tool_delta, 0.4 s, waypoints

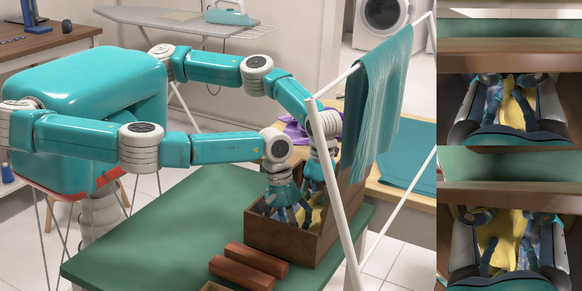R 157 707 1002, 19 97 -12, -19 16 97, 62, tips 0 -38 123, 38 0 123, 0 38 123, -38 0 123. L 251 716 1138, 2 100 -1, 98 -2 20, 10, tips 0 14 117, 8 0 115, 0 -9 115, -10 0 115. Base. Camera 737, -1 44 90, 100 1 0

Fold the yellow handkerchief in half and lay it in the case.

R500500502500500500499t500500500i501500501r500500500 L500501500500500500505t500503504i504500506m500497505r495500505 B500500500
